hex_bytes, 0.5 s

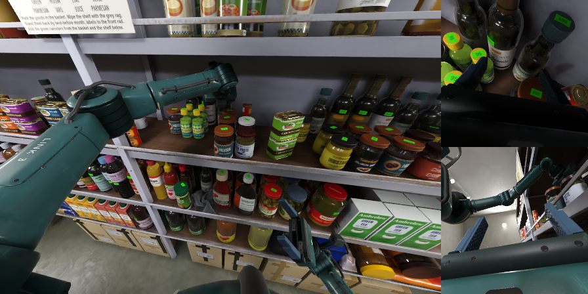R 172 392 215, -62 -75 23, 34 1 94, 100. L -14 204 616, -13 60 79, 99 -1 17, 89. Base. Head 10 35. Camera 1438, 0 57 82, 100 0 0

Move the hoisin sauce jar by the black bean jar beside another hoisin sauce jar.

80080080080080080017479F92A8157AE77383830D800800800800800
